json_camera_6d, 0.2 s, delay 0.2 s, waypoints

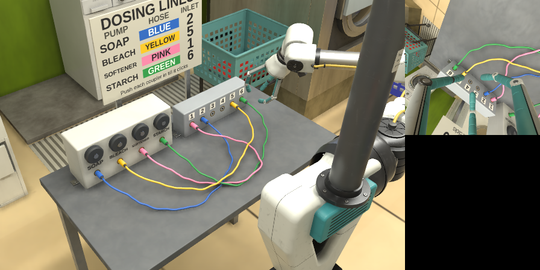R 192 -148 1524, -31 44 84, -63 57 -53, 45, tips 0 -29 200, 25 14 200, -25 15 199. Base. Camera 1024, 0 -78 -63
{"arm": {"position": [0.192, -0.148, 1.524], "rotation": [0.711, 0.695, -0.107, -0.632, 0.566, -0.530], "gripper": 0.045, "thumb": [0.000, -0.029, 0.200], "index": [0.025, 0.014, 0.200], "middle": [-0.025, 0.015, 0.199]}, "base": [0.000, 0.000, 0.000]}

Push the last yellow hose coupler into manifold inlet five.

{"arm": {"position": [0.192, -0.148, 1.522], "rotation": [0.704, 0.701, -0.112, -0.641, 0.560, -0.524], "gripper": 0.044, "thumb": [0.000, -0.029, 0.200], "index": [0.025, 0.014, 0.200], "middle": [-0.025, 0.015, 0.199]}, "base": [0.000, 0.000, 0.000]}
